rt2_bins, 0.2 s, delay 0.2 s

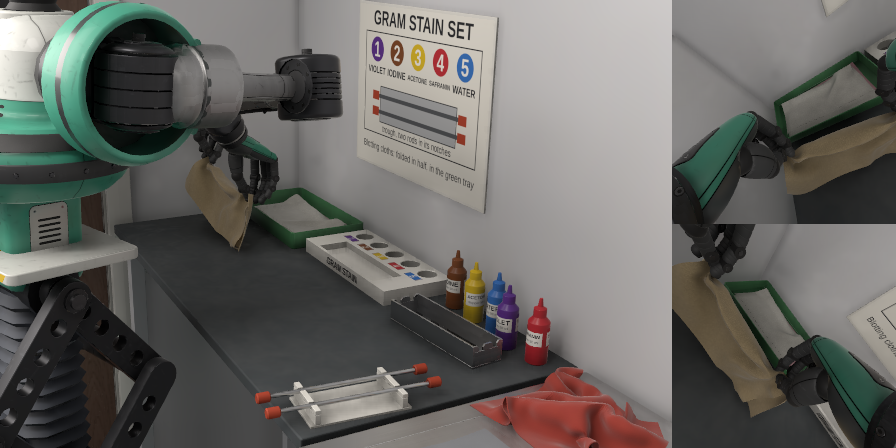R 490 117 956, 0 0 -100, 100 9 0, 0, tips 18 49 120, 24 60 125, 4 53 124, -12 52 122, -27 54 109. L 535 293 995, -1 0 -100, -99 16 1, 0, tips 14 -56 118, 23 -51 123, 3 -58 126, -13 -52 122, -28 -54 110. Base. Camera -574 -1107 1422, 70 65 -31, 69 -73 1

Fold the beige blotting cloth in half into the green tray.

0 121 130 120 128 128 126 255 128 128 128 128 128 128 128 128 128 128 128 128 128 128 128 118 132 116 128 128 125 254 128 128 128 128 128 128 128 128 128 128 128 128 128 128 128 128 128 128
